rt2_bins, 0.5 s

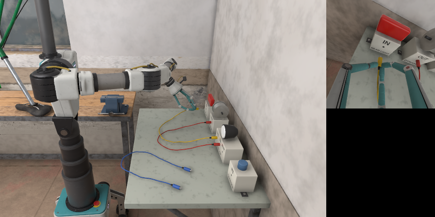R 684 182 49, 66 -19 -72, -27 -96 1, 6, tips 0 -15 198, 7 4 199, -1 5 197. Base. Camera 384 -1027 696, 8 88 -47, 100 -9 1

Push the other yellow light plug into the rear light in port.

0 140 129 128 127 128 127 249 128 124 129 132 130 130 125 130 130 128 128 128
